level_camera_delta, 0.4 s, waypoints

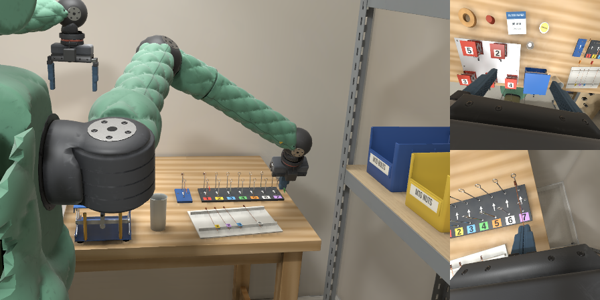R 222 644 1629, -9 87 49, 98 0 17, 0. L -424 331 1541, 0 100 0, 100 0 4, 110. Camera 711, 2 31 95, 100 -5 0

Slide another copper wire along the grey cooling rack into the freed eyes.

R507501439500500500500 L500500500500500500500
